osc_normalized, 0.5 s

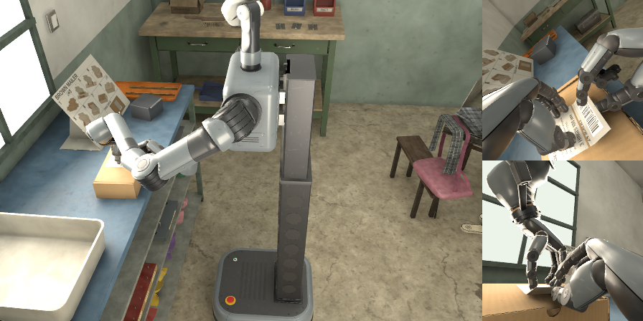R 515 -46 937, 90 2 -43, 37 -52 77, 4, tips 17 32 123, 25 60 125, 6 44 75, -13 40 66. L 577 -43 931, 1 0 -100, -6 100 0, 34, tips 17 -23 124, 26 -74 125, 6 -75 125, -15 -73 121. Base. Camera -42 1313 1981, 8 -79 -61, -100 -8 -2

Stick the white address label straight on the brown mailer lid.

[-0.004, 0.007, -0.002, 0.005, -0.019, -0.001, 0.91, -0.001, 0.006, 0.004, 0.000, 0.000, 0.000, 0.000, 0.000, 0.000, 0.000, 0.000, 0.000, -0.002, -0.001, -0.024, 0.000, 0.000, 0.000, 0.24, -0.002, 0.008, 0.000, 0.001, 0.007, 0.001, 0.000, 0.009, -0.007, 0.000, 0.000, 0.000, 0.000, 0.000, 0.000]
